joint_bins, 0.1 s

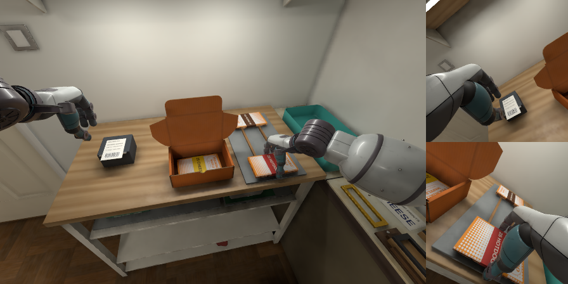R joints 57 65 -40 118 40 -65 47, 674 -344 34, 0 1 -100, 100 0 0, 67, tips 21 -4 154, 22 113 155, 9 54 88. L joints 81 60 -42 130 41 -84 55, 694 247 279, 25 0 -97, -97 0 -25, 28, tips 21 -34 153, 30 -82 155, 6 -82 155. Torso joints 418. Base. Head -11 42. Camera 225 -16 596, 73 -14 -67, -19 -98 0

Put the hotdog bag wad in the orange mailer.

128 128 128 128 128 128 128 106 128 128 128 128 128 128 128 128 128 128 128 128 128 128 128 128 60 128 128 128 128 128 128 128 128 128 128 128 128 128 128 128
